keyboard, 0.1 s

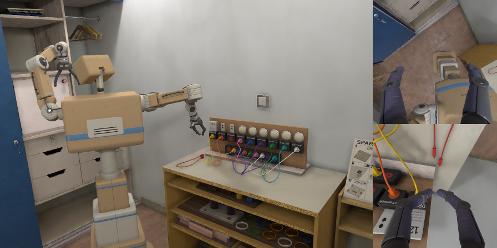R 78 560 2022, 27 89 36, -84 4 54, 8, tips 0 -13 146, 0 12 147. L -794 153 1937, -4 99 15, 95 -1 30, 126, tips 0 75 146, 0 -74 147. Base. Camera 741, -1 23 97, 100 5 0

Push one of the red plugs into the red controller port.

R> f14 s3 x8 thumb 0 9 -3 index 0 -13 -4
